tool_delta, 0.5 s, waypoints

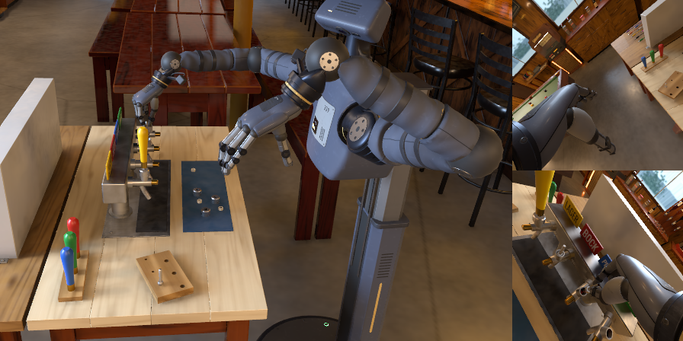R -325 729 1678, 0 100 0, -82 0 -58, 0, tips 15 39 125, 16 56 125, 6 45 63, -10 42 56, -22 42 51. L 29 441 869, 0 100 0, 98 0 20, 96, tips 15 12 123, 21 -106 124, 4 -106 125, -13 -107 122, -28 -104 102. Base. Camera 969, 3 47 88, 100 -6 0

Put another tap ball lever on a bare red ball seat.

R500500516t501512495i502488495m500499500r500500500l501500500 L500500500 B500500500
